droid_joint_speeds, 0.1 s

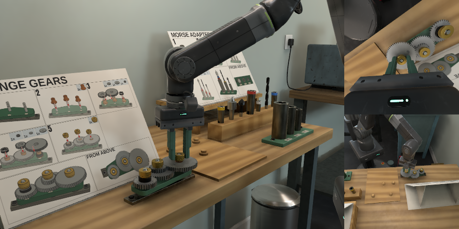R joints -19 39 81 0 60 73, 575 107 64, 0 0 -100, 81 59 0, 27. Torso joints 391. Camera 374 917 365, 25 -94 -23, -97 -26 0

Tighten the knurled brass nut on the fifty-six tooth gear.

[-0.01, 0.00, 0.00, -0.03, 0.00, 2.10, 0.88, 0.000]
